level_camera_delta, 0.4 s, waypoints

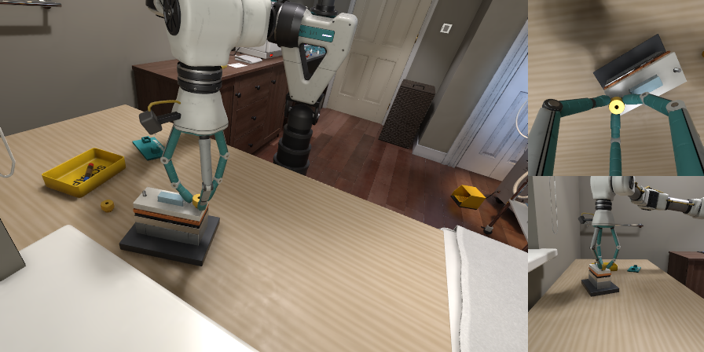R -74 321 382, 0 100 0, -37 0 93, 21, tips 0 -16 199, 15 9 200, -15 8 200. Base. Camera 1214, 8 55 83, 99 -14 0

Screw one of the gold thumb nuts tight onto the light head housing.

R500500500500571500483t500514494i479489492m521488491 B500500500
